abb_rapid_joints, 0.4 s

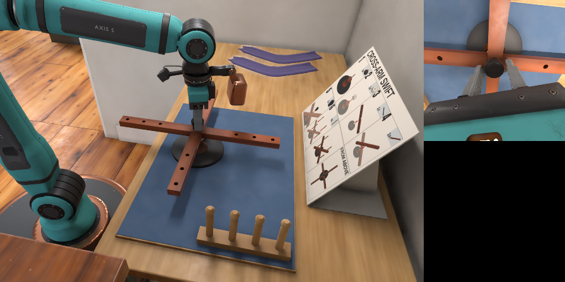R joints -6 -12 114 0 78 -4, 522 51 120, 0 0 -100, -18 98 0, 43. Camera 597 -616 609, -4 77 -64, 100 7 2
MoveAbsJ [-6.4,-12.4,114.0,-0.2,78.4,-3.9], vmax, fine, tool0;
g_MoveTo 43.3;

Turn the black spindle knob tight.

MoveAbsJ [-6.3,-12.6,114.1,0.0,78.2,-62.6], vmax, fine, tool0;
